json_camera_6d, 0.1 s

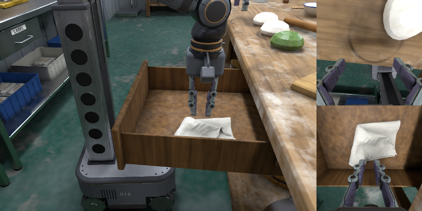R 104 5 583, 3 84 54, 99 5 -13, 22. L 361 -429 1065, 2 84 54, 1 54 -84, 106. Camera 1079, -3 -84 -54
{"right": {"position": [0.104, 0.005, 0.583], "rotation": [0.135, -0.540, 0.831, 0.990, 0.048, -0.130], "gripper": 0.022}, "left": {"position": [0.361, -0.429, 1.065], "rotation": [1.000, -0.025, -0.004, 0.010, 0.543, -0.839], "gripper": 0.106}}

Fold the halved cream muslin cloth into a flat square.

{"right": {"position": [0.106, 0.007, 0.585], "rotation": [0.272, -0.528, 0.805, 0.962, 0.123, -0.244], "gripper": 0.022}, "left": {"position": [0.361, -0.429, 1.065], "rotation": [1.000, -0.025, -0.005, 0.009, 0.542, -0.840], "gripper": 0.106}}
